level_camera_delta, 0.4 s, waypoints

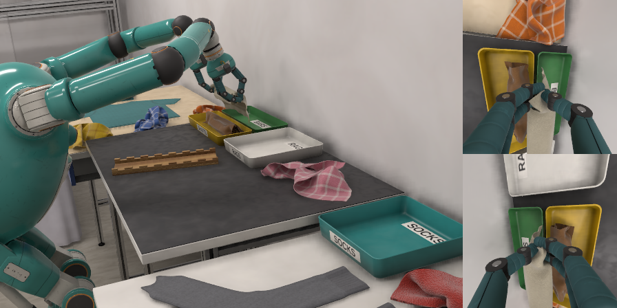R -13 369 1744, 36 92 14, -86 39 -33, 0, tips 0 -10 145, 12 -1 145, -12 5 147. L -84 369 1932, 36 92 13, 86 -39 32, 0, tips 0 9 145, 12 -1 146, -12 -5 147. Base. Camera 498, -2 30 95, 100 8 0

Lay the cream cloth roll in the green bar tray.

R551557520502500496500t500522488i500485491m500481490 L552557520502500496500t500477487i500514492m500519490 B500500500
